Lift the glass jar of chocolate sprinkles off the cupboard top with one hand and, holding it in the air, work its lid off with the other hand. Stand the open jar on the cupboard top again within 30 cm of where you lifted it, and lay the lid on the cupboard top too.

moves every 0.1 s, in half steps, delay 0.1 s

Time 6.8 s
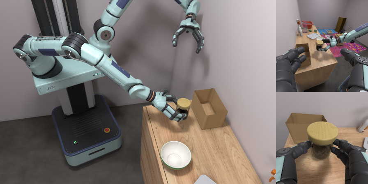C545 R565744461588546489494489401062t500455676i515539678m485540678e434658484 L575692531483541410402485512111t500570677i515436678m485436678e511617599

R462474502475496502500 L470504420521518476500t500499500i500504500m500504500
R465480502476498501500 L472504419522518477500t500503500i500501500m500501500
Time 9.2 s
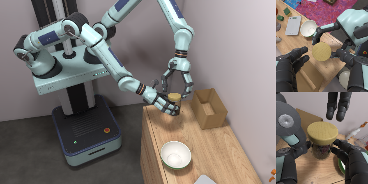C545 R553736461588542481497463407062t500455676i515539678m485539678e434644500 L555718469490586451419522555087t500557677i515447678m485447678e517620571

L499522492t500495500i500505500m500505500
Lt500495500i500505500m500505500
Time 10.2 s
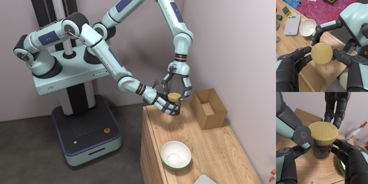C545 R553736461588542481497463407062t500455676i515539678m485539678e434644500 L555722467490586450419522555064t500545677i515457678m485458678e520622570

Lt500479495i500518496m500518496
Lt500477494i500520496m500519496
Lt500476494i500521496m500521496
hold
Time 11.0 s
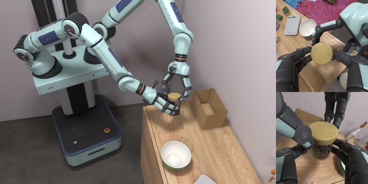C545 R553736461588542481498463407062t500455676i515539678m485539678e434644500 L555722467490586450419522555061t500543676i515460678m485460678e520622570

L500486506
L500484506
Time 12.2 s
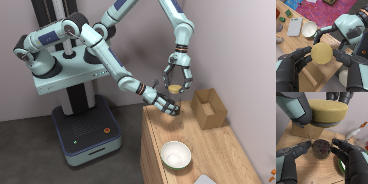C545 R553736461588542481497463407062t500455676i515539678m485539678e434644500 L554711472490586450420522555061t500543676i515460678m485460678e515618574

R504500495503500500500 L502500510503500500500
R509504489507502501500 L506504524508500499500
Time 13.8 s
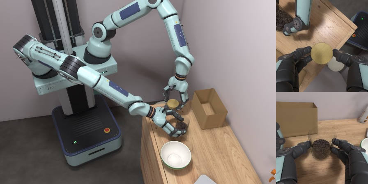C545 R566762448588547492491500400062t500455676i515539678m485539678e431680468 L559763489489598486420499560061t500543676i515460678m485460678e530636557

R498508499 L499532502
L499522502
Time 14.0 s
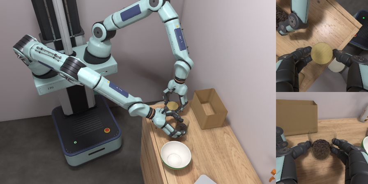C545 R566764448588547492491500400062t500455676i515539678m485539678e432682468 L559767489489598486420500560061t500543676i515460678m485460678e532639555

L500512500
R499502502
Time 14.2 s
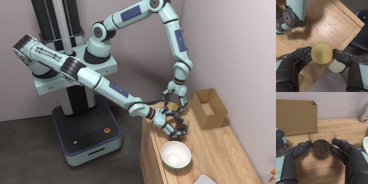C545 R566764448588547492491500400062t500455676i515539678m485539678e432682468 L559769489489598486420500560061t500543676i515460678m485460678e533640554

hold
hold
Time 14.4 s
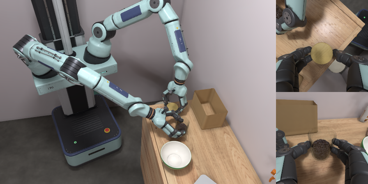C545 R566764448588547492491500400062t500455676i515539678m485539678e432682468 L559769489489598486420500560061t500543676i515460678m485460678e533640554

hold
R500500500 L500500500
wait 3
Rt500516497i500488498m500488498 Lt500486497i500512498m500512498
Rt500503500i500498500m500498500 Lt500498500i500502500m500502500
Rt500499500i500501500m500501500 Lt500501500i500499500m500499500
hold
Rt500499500m500501500 Li500499500m500499500
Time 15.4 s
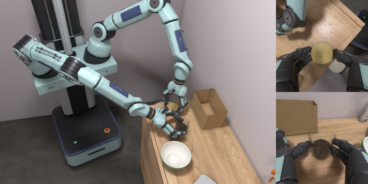C545 R566764448588547492491500400066t500453676i515541678m485541678e432682468 L559769489489598486420500560064t500545676i515458678m485458678e533640554

Ri500501500 Lt500501500m500499500
Rt500497500i500504500m500504500 Lt500504500i500496500m500496500
Rt500492500i500511500m500510500 Lt500508500i500491500m500491500
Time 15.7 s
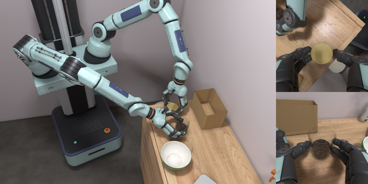C545 R566764448588547492491500400067t500452677i515541678m485542678e432682468 L559769489489598486420500560065t500545676i515457678m485457678e533640554

Rt500491500i500512500m500511500 Lt500510500i500489500m500490500
Rt500495500i500508500 Lt500506500i500493500
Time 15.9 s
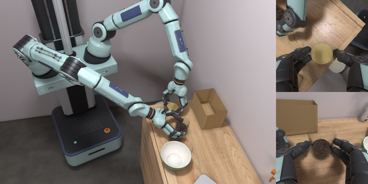C545 R566764448588547492491500400074t500449677i515546678m485545678e432682468 L559769489489598486420500560073t500549676i515454678m485454678e533640554

Rt500499500
Rt500502500
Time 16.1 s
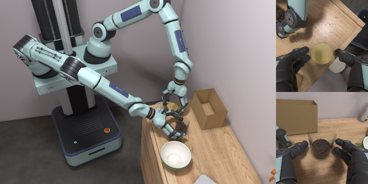C545 R566764448588547492491500400086t500444677i515553678m485552678e432682468 L559769489489598486420500560084t500554676i515448678m485448678e533640554

hold
Rt500501500
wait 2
R492494501 L500488500
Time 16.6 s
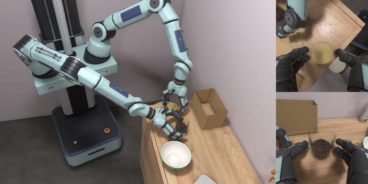C545 R566764448588547492491500400085t500445677i515553678m485553678e432682468 L559769489489598486420500560085t500555676i515447678m485447678e533640554

R480488502 L500472500
R463478503 L497450500
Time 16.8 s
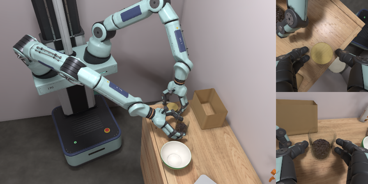C545 R565763448588547492491500400085t500445677i515553678m485553678e432681468 L560769489489598486420500560085t500555676i515447678m485447678e532640554

R449472504 L496434502
R444460505 L495418503498500496500
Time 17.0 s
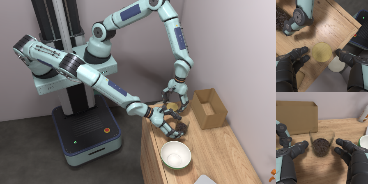C545 R562761448588547492491500400085t500445677i515553678m485553678e430676468 L559764489490598486420500560085t500555676i515447678m485447678e531637555

R442454506 L492410506495500493500
R441444505 L489412509494500492500
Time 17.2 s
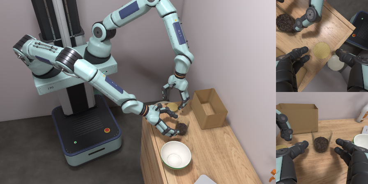C545 R556757448588547492491500400085t500445677i515553678m485553678e428668469 L559756489491598485420501560085t500555676i515447678m485447678e527632558

R442436506e454422495 L488422511492500491500
R451436506e453430497 L491442508494500492500
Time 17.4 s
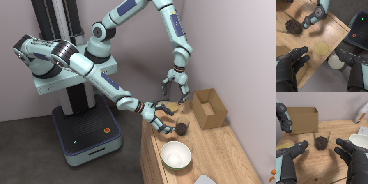C545 R550752449588547492491500400085t500445677i515553678m485553678e424659469 L558746490494598483420505559085t500555676i515447678m485447678e523626562

R458444506e459442499 L493462505
R471460504 L497482500498500499500
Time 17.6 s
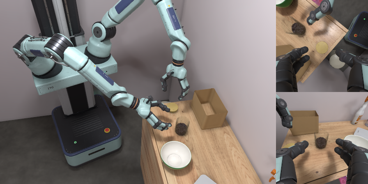C545 R544745450588546491490500400085t500445677i515553678m485553678e419651469 L557739491497598480420510559085t500555676i515447678m485447678e518621566

R482472500
R492486501
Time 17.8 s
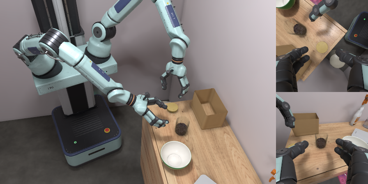C545 R540740450588547492490500400085t500445677i515553678m485553678e416646469 L557737491498598479420511559085t500555676i515447678m485447678e517620567

hold
hold
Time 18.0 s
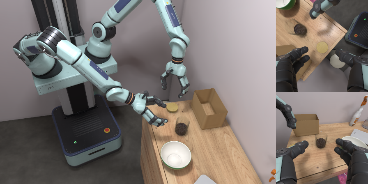C545 R539738450588547492491500400085t500445677i515553678m485553678e415645469 L557737491498598479420511559085t500555676i515447678m485447678e517620567

hold
hold
